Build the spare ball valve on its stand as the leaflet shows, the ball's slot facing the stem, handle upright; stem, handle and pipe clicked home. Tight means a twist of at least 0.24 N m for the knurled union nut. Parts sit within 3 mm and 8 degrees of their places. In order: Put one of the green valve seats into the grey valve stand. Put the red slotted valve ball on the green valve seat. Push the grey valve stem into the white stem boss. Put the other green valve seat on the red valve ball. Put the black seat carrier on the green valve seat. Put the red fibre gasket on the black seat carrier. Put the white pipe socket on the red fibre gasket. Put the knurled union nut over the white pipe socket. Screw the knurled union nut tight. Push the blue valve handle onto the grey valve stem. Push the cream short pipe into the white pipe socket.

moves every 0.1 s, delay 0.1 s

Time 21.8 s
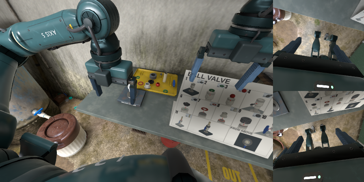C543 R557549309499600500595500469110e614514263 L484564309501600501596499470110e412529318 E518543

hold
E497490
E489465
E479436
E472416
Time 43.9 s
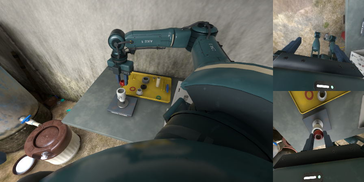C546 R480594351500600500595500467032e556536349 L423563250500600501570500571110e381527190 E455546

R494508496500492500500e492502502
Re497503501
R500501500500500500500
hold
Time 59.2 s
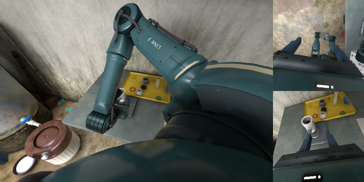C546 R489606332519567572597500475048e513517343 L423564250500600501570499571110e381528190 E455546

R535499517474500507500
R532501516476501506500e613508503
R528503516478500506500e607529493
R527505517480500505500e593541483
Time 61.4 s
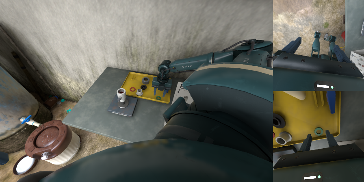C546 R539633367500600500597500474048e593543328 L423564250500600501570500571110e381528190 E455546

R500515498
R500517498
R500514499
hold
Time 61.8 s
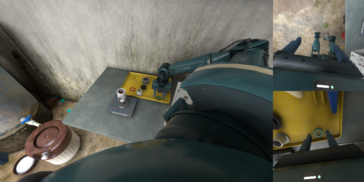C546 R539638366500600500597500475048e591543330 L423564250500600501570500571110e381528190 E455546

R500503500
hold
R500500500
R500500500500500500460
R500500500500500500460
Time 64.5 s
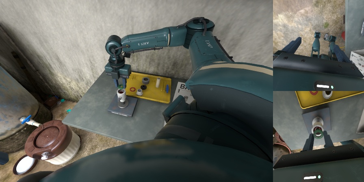C546 R479599350501600500597499474033e554534349 L423564250500600501570500571110e381528190 E455546

hold
hold
hold
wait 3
R500509500
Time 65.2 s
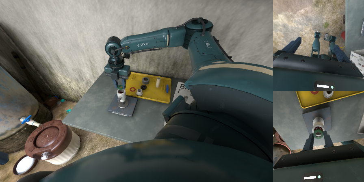C546 R479599350500600500597500474033e554534349 L423564250500600501570500571110e381528190 E455546

R500517500
R500519499
R500514499
R500508499
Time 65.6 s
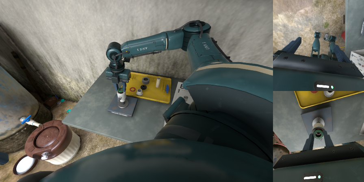C546 R479606350500600500597500474033e553536349 L423564250500600501570500571110e381528190 E455546

hold
hold
R500500500500500500511
hold
hold
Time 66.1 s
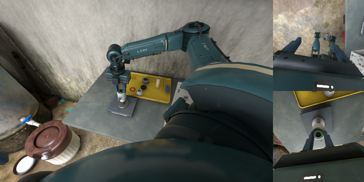C546 R479607350500600500597500474038e553536350 L423564250500600501570500571110e381528190 E455546

hold
hold
hold
R504490505500499500495
R509483512e511491497
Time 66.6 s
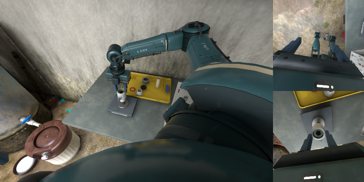C546 R480605351500600500597500475039e554536349 L423564250500600501570499571110e381528190 E455546

R520488524500499500500
R530501534500498500500
R539514543499496500500
R542523547499495500500
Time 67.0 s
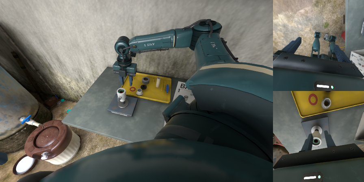C546 R491604364500600500598500478039e563536347 L423564250500600501570499571110e381528190 E455546

R542529548500495500500
R540533546501495499500
R537537542501496500500e504507499
R532538537500497500500
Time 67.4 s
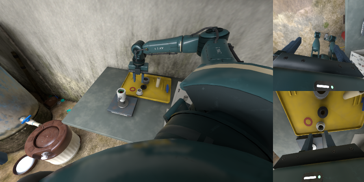C546 R507618383500600500599500485039e569540345 L423564250500600501570499571110e381528190 E455546

R522535526500497500500
R512529514
R504516505
R501506501
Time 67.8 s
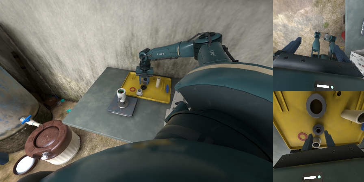C546 R514630390500600499599500487039e566543346 L423564250500600501570500571110e381528190 E455546

hold
hold
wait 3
R499508500
R499516500
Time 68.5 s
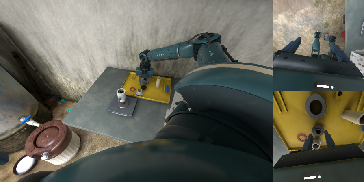C546 R514630391500600500599500487039e566544346 L423564250500600501570499571110e381528190 E455546

R499518500
R499513500
R500507500
hold
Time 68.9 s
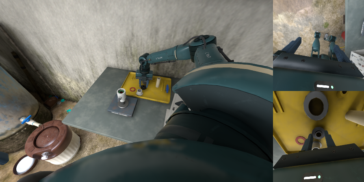C546 R514636391500600500599500487039e564546347 L423564250500600501570500571110e381528190 E455546

hold
hold
R500500500500500500461
hold
hold
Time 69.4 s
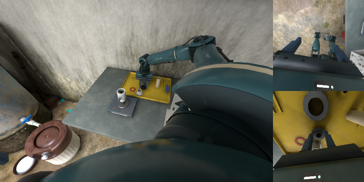C546 R514637391500600500599500487032e564546347 L423564250500600501570500571110e381528190 E455546

hold
hold
hold
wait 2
R500485500
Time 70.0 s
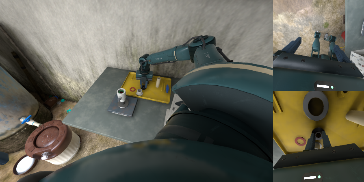C546 R514637391500600500599500487024e564546347 L423564250500600501570500571110e381528190 E455546

R499469499
R493456492
R485453483
R476452473
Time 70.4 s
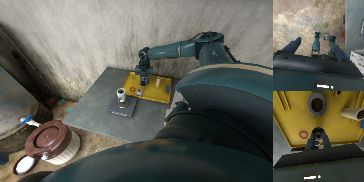C546 R511621387500600500599500488024e568541345 L423564250500600501570500571110e381528190 E455546

R470456466e500486499
R465459460e494486502
R463463458500500500500
R462467456
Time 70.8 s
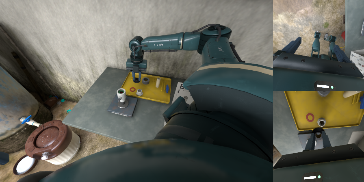C546 R497603371500600500599500487024e567536345 L423564250500600501570500571110e381528190 E455546

R461470456
R464477458
R469486464
R478500475e479495505
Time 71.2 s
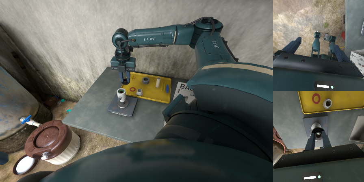C546 R483593354500600500599500487024e558533348 L423564250500600501570500571110e381528190 E455546

R487510485e486497503
R495510494
hold
R500500500
